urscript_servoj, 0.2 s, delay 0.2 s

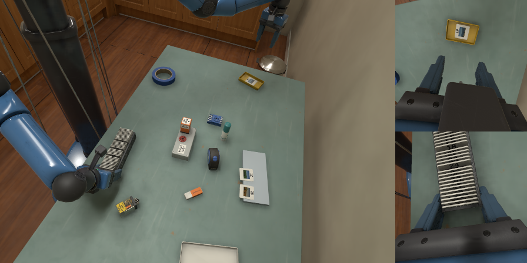R joints -26 22 51 33 -93 57, 383 68 28, -51 35 -79, 57 82 0, 62. L joints 88 44 60 0 -104 32, 98 812 236, 0 0 -100, 86 50 0, 57. Torso joints 789. Base. Camera 822 127 773, -53 31 -79, 38 92 11
servoj([-0.4585, 0.3887, 0.8872, 0.5719, -1.6314, 0.9902]) # right
rq_move(88) # right
servoj([1.5409, 0.7718, 1.0425, -0.0027, -1.8137, 0.5558]) # left
rq_move(100) # left
set_torso([0.789])
set_base([0.000, 0.000, 0.0000])

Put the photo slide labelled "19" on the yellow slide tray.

servoj([-0.4586, 0.3879, 0.8880, 0.5719, -1.6309, 0.9901]) # right
rq_move(23) # right
set_base([0.000, 0.000, -0.0001])
